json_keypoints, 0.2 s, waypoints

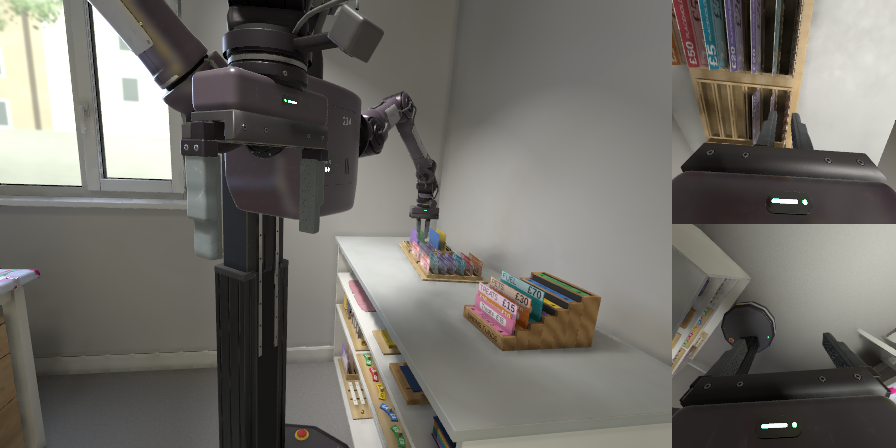R 318 -382 1135, 0 0 -100, 0 -100 0, 110. L 99 736 906, 1 0 -100, -84 -54 0, 20. Base. Camera 523 -589 1198, -53 83 -19, 84 55 4
{"right": {"points": [318.4, -382.1, 1254.8, 318.1, -317.0, 1134.8, 318.1, -447.0, 1134.8]}, "left": {"points": [98.8, 736.2, 1025.5, 82.5, 724.9, 905.5, 116.2, 746.4, 905.6]}, "base": [0.0, 0.0, 0.000]}

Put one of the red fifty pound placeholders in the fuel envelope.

{"right": {"points": [318.5, -381.9, 1254.8, 318.3, -316.9, 1134.8, 318.4, -446.9, 1134.7]}, "left": {"points": [70.5, 764.3, 1016.3, 54.3, 753.5, 896.3, 88.2, 774.7, 896.4]}, "base": [-0.1, 0.1, 0.000]}
